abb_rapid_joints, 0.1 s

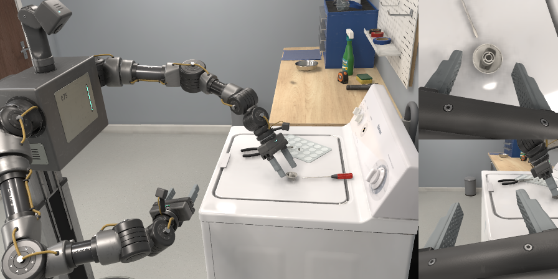R joints 33 45 -36 94 -45 40 -154, 514 -160 130, 7 100 2, 96 -8 26, 70. L joints 85 14 -108 48 -35 2 -77, 801 143 38, 54 -29 -79, -47 -88 0, 66. Torso joints 800. Camera 855 -1113 775, -23 87 -43, 97 21 -9
T_ROB_R: MoveAbsJ [33.0,44.6,-36.1,94.3,-45.4,40.3,-154.3], vmax, fine, tool0;
T_ROB_R: g_MoveTo 70.4;
T_ROB_L: MoveAbsJ [85.0,13.6,-108.2,48.0,-34.8,1.9,-77.4], vmax, fine, tool0;
T_ROB_L: g_MoveTo 66.0;
Set_torso [800.2];

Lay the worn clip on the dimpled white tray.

T_ROB_R: MoveAbsJ [33.0,44.6,-36.0,94.3,-45.4,40.4,-154.2], vmax, fine, tool0;
T_ROB_L: MoveAbsJ [90.5,17.1,-108.6,57.5,-39.9,-1.3,-70.1], vmax, fine, tool0;
T_ROB_L: g_MoveTo 79.7;
